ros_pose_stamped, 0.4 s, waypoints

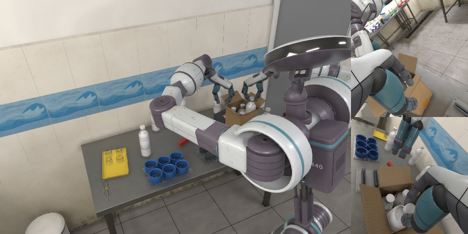R 499 -446 1108, -1 0 -100, 83 55 -1, 18, tips 22 34 153, 31 73 154, 5 72 154. L 570 -265 1139, 0 -1 -100, 71 71 -1, 29, tips 21 -33 153, 29 -83 155, 5 -82 155. Base. Camera -283 819 1942, 64 -54 -55, -67 -74 -5
right_pose: {position: {x: 0.4987, y: -0.4464, z: 1.1078}, orientation: {x: -0.474, y: -0.881, z: 0.003, w: 0.005}}
right_gripper: {position: 0.0180}
right_thumb: {thumb_x: 0.0221, thumb_y: 0.0339, thumb_z: 0.1527}
right_index: {index_x: 0.0306, index_y: 0.0731, index_z: 0.1537}
right_middle: {middle_x: 0.0051, middle_y: 0.0716, middle_z: 0.1538}
left_pose: {position: {x: 0.5695, y: -0.2648, z: 1.1388}, orientation: {x: -0.383, y: -0.924, z: 0.004, w: 0.001}}
left_gripper: {position: 0.0287}
left_thumb: {thumb_x: 0.0211, thumb_y: -0.0334, thumb_z: 0.1532}
left_index: {index_x: 0.0295, index_y: -0.0827, index_z: 0.1547}
left_middle: {middle_x: 0.0055, middle_y: -0.0825, middle_z: 0.1547}
base: {forward: 0.0000, left: 0.0000, turn_left: 0.000}

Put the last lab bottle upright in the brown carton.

right_pose: {position: {x: 0.4984, y: -0.4450, z: 1.0441}, orientation: {x: -0.474, y: -0.881, z: 0.001, w: 0.002}}
right_gripper: {position: 0.0033}
right_thumb: {thumb_x: 0.0253, thumb_y: 0.0599, thumb_z: 0.1447}
right_index: {index_x: 0.0294, index_y: 0.0573, index_z: 0.1473}
right_middle: {middle_x: 0.0061, middle_y: 0.0630, middle_z: 0.1499}
left_pose: {position: {x: 0.5694, y: -0.2643, z: 1.1391}, orientation: {x: -0.383, y: -0.924, z: 0.004, w: 0.001}}
left_gripper: {position: 0.0283}
left_thumb: {thumb_x: 0.0208, thumb_y: -0.0332, thumb_z: 0.1531}
left_index: {index_x: 0.0294, index_y: -0.0827, index_z: 0.1547}
left_middle: {middle_x: 0.0055, middle_y: -0.0825, middle_z: 0.1546}
base: {forward: 0.0000, left: -0.0001, turn_left: 0.000}
